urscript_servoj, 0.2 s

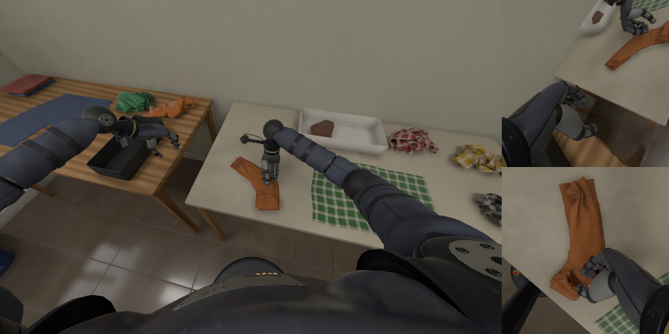R joints 46 24 -55 81 59 -103 50, 457 -123 866, -77 8 -64, 63 -6 -77, 20, tips 15 29 124, 21 64 126, 4 65 125, -13 65 122, -28 67 109. L joints 67 55 -74 87 95 -53 -30, 586 249 975, -1 0 -100, -59 81 0, 50, tips 15 -14 125, 21 -79 125, 4 -79 125, -13 -80 122, -27 -82 109. Torso joints 767. Base. Head -8 55. Camera 122 -10 1468, 57 -8 -82, -14 -99 0
servoj([0.8000, 0.4198, -0.9596, 1.4077, 1.0319, -1.7986, 0.8669]) # right
rq_move(201) # right
set_thumb([0.015, 0.029, 0.124]) # right
set_index([0.021, 0.064, 0.126]) # right
set_middle([0.004, 0.065, 0.125]) # right
set_ring([-0.013, 0.065, 0.122]) # right
set_little([-0.028, 0.067, 0.109]) # right
servoj([1.1742, 0.9577, -1.2896, 1.5178, 1.6598, -0.9315, -0.5203]) # left
rq_move(122) # left
set_thumb([0.015, -0.014, 0.125]) # left
set_index([0.021, -0.079, 0.125]) # left
set_middle([0.004, -0.079, 0.125]) # left
set_ring([-0.013, -0.080, 0.122]) # left
set_little([-0.027, -0.082, 0.109]) # left
set_torso([0.767])
set_base([0.000, 0.000, 0.0000])
set_head([-0.1386, 0.9595])

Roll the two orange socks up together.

servoj([0.8113, 0.4572, -0.9773, 1.5037, 1.0035, -1.7754, 0.9191]) # right
rq_move(200) # right
set_index([0.021, 0.065, 0.125]) # right
set_middle([0.004, 0.065, 0.126]) # right
set_index([0.021, -0.080, 0.125]) # left
set_middle([0.004, -0.080, 0.125]) # left
set_base([0.000, 0.000, 0.0002])
